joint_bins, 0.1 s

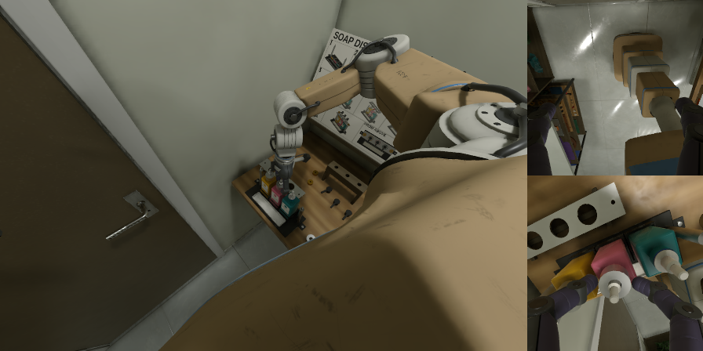R joints 80 51 -110 109 -64 -15 -8, 314 -333 995, 0 0 -100, -90 44 0, 36, tips 0 -27 146, 0 26 146. L joints 143 20 -122 96 -84 57 -119, 332 230 1364, -18 0 -98, 0 -100 0, 126, tips 0 75 146, 0 -74 147. Torso joints 723. Base. Head -40 55. Camera 71 -48 1581, 44 -37 -82, -64 -77 0

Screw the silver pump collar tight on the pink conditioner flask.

128 128 128 128 128 128 128 71 128 130 128 128 127 128 128 128 128 128 128 128 128 255 128 128 128 128 128 128 128 128 128 128 128 128
